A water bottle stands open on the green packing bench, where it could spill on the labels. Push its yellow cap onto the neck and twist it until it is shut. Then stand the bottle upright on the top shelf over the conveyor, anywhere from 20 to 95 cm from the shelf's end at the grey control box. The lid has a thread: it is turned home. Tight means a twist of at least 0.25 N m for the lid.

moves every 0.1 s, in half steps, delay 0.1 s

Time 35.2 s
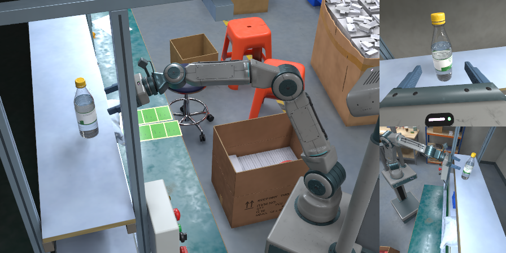C541 R432747560407528478477500597100e574732566

R538492509
R521494505
hold
R498500501500502500500
hold
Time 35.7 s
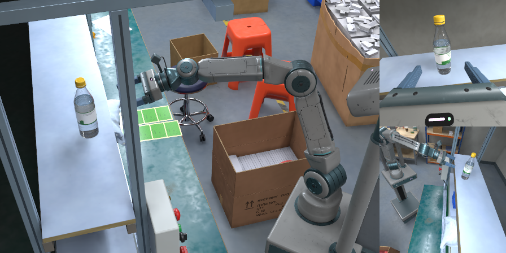C541 R440746562407528477476500597100e582729566

hold
hold
hold
R500500500
hold
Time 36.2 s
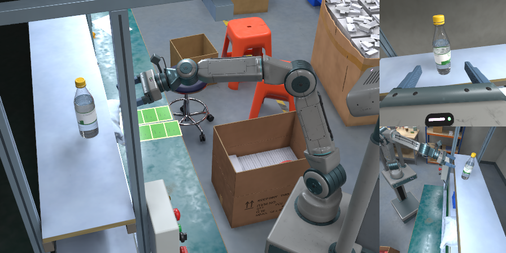C541 R440746562407528478477500597100e582728566

hold
hold
hold
hold
hold
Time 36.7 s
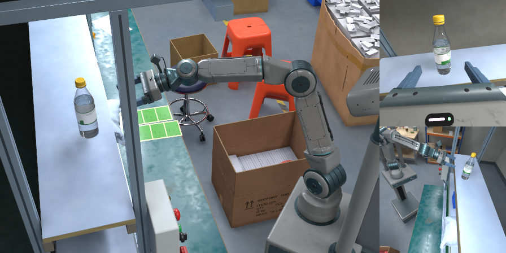C541 R440746562407528478477500597100e582728566

hold
hold
hold
hold
hold
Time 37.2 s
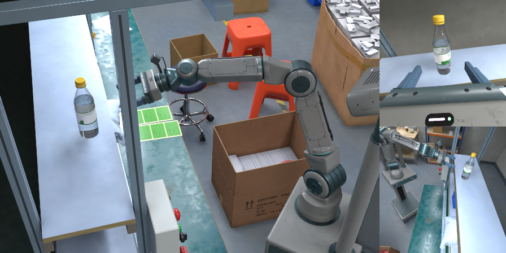C541 R440746562407528478477500597100e582728566

done
